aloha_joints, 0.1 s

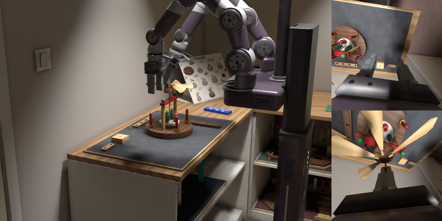R joints -17 32 1 114 30 13 -43, 494 -29 276, 33 22 -92, -54 84 1, 3. L joints 5 13 22 105 0 39 -9, 417 219 291, 0 0 -100, 6 100 0, 57. Torso joints 776. Base. Camera -410 1840 728, 42 -87 -28, -90 -43 0
[0.087, 0.231, 0.388, 1.834, 0.007, 0.683, -0.152, 0.61, -0.301, 0.553, 0.013, 1.992, 0.525, 0.224, -0.755, 0.03, 0.776, 0.000, 0.000, 0.000]

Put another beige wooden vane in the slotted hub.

[0.087, 0.231, 0.388, 1.834, 0.007, 0.683, -0.152, 0.61, -0.300, 0.555, 0.025, 1.990, 0.553, 0.214, -0.784, 0.00, 0.776, 0.000, 0.000, 0.000]
